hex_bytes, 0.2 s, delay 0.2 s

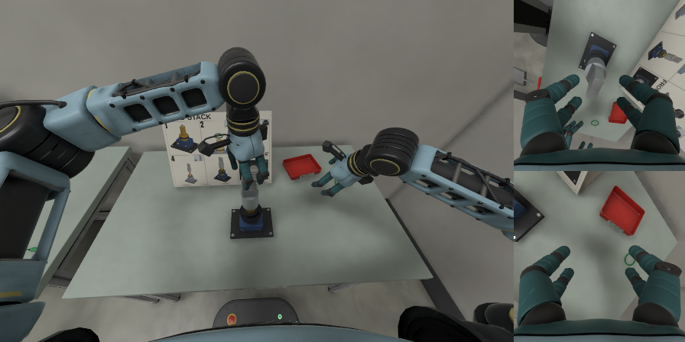R 219 408 332, -11 88 46, 65 -28 70, 79, tips 19 -48 131, 19 48 131, -19 48 131, -19 -48 131. L -26 323 276, 0 100 2, -46 -2 89, 53, tips 19 35 131, 19 -35 131, -19 -35 131, -19 35 131. Base. Camera 606, 0 75 66, 100 0 0

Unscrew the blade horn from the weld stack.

8067FF80380080080048E8008008008008008008008008008008008007FF803921800800800857800800800800800800800800800800800800800800800
